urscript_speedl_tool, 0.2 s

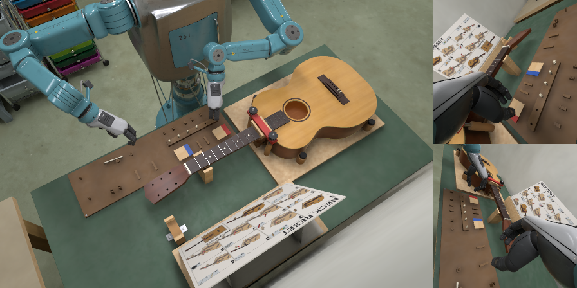R -298 886 466, 0 100 0, 95 0 -32, 41, tips 15 19 125, 24 74 126, 6 74 125. L -7 980 623, 0 100 1, -9 -1 100, 18, tips 15 -31 125, 24 -63 125, 7 -64 125. Base. Camera 1089, 0 89 45, 100 0 0

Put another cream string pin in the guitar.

speedl(in_tool([0.000, 0.000, 0.000, 0.00, 0.00, 0.00]), a=5) # right
rq_move(147) # right
set_thumb([0.000, 0.000, 0.000]) # right
set_index([0.000, 0.000, 0.000]) # right
set_middle([0.000, 0.000, 0.000]) # right
speedl(in_tool([0.177, -0.015, 0.114, 0.03, 0.01, 0.18]), a=5) # left
rq_move(208) # left
set_thumb([0.000, 0.000, 0.000]) # left
set_index([0.000, 0.000, 0.000]) # left
set_middle([0.000, 0.000, 0.000]) # left
set_base([0.000, 0.000, 0.00])
